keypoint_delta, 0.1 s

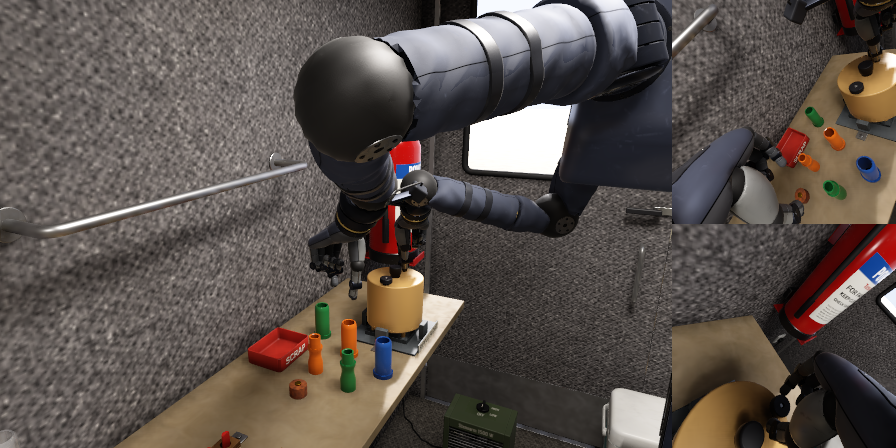R 149 389 1045, 0 100 1, 3 -1 100, 18, tips 15 24 125, 15 69 125, 7 44 68, -10 41 59, -22 40 54. L 8 328 769, 0 100 0, 52 0 -86, 29, tips 15 -17 124, 15 -77 125, 6 -44 74, -10 -40 66, -21 -39 60. Base. Camera 1305, 0 27 96, 100 2 0

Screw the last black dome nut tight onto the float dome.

R501500501519500499481500499t500500500i500501500m500500502r500500504l500499505 L501499501502501495498501503t500500500i500500500m500500500r500500500l500500500 B500500500
